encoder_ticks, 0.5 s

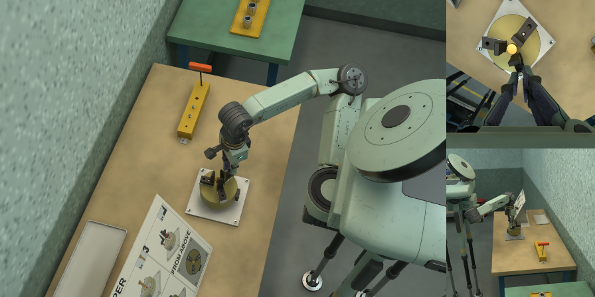R joints 90 111 -62 133 -57 94 8, 512 -78 131, 1 0 -100, 67 -74 1, 9. Torso joints 619. Base. Camera 349 616 1351, 14 -52 -84, -96 -29 1
3072,3307,1340,3564,1404,3121,2137,9,619,0,0,2048

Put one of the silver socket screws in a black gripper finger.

3074,3302,1333,3575,1391,3112,2140,0,619,0,0,2048
